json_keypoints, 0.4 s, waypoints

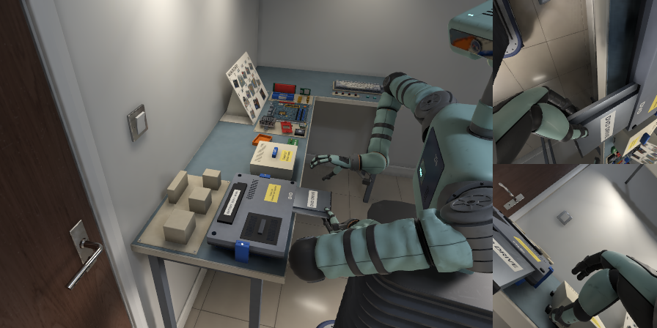R 335 -297 95, 69 15 -71, 69 15 71, 59, tips 13 4 105, 18 75 105, 3 75 106. L 280 -134 53, 60 -79 12, -8 8 99, 7, tips 12 -30 106, 19 -50 107, 2 -50 106. Base. Camera 280 698 777, 27 -78 -56, -94 -33 2
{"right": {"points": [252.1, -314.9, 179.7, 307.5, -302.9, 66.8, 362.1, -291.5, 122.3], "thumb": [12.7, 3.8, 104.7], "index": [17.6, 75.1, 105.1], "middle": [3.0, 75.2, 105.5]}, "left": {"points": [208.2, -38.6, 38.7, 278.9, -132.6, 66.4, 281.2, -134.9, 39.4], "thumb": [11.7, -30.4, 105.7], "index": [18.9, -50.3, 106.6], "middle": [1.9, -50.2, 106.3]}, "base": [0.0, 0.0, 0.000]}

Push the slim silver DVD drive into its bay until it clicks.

{"right": {"points": [252.2, -314.8, 179.7, 307.6, -302.9, 66.9, 362.2, -291.5, 122.3], "thumb": [12.8, 3.2, 104.7]}, "left": {"points": [212.7, -38.1, 38.2, 283.6, -132.3, 62.6, 285.4, -134.0, 42.8], "thumb": [13.5, -56.1, 95.1], "index": [17.4, -37.5, 102.1], "middle": [3.4, -40.0, 102.1]}, "base": [0.2, 0.0, 0.000]}
